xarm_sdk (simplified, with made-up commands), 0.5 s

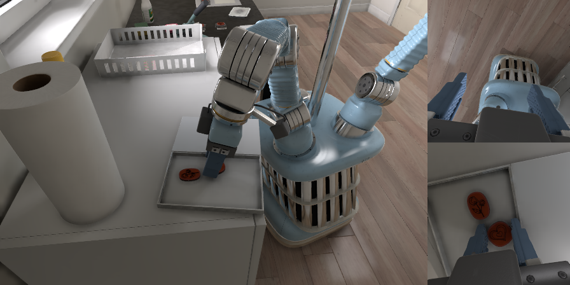R 331 -602 879, -12 -23 -97, -87 49 0, 37. L 424 202 899, 0 0 -100, 0 -100 0, 94. Camera 681 -739 1275, -68 28 -68, 39 92 -2
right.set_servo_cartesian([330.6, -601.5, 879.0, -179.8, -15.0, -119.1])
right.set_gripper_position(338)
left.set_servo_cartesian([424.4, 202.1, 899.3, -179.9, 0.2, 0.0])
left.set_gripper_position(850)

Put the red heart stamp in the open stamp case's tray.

right.set_servo_cartesian([284.4, -601.1, 879.5, -179.8, -15.0, -121.6])
right.set_gripper_position(249)
left.set_servo_cartesian([424.5, 202.1, 899.1, -180.0, 0.1, 0.0])
